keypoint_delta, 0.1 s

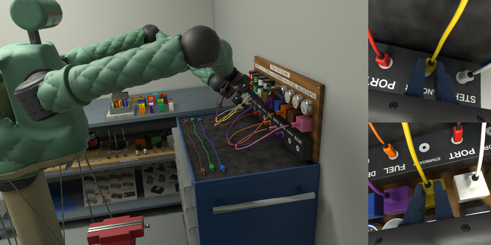R 293 430 1334, 69 72 8, -12 0 99, 14. L 277 529 1472, 69 72 8, -12 0 99, 14. Camera 587, -4 37 93, 100 10 0

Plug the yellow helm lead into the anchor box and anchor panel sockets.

R504500501497499513501499485 L503499500503501485499501512
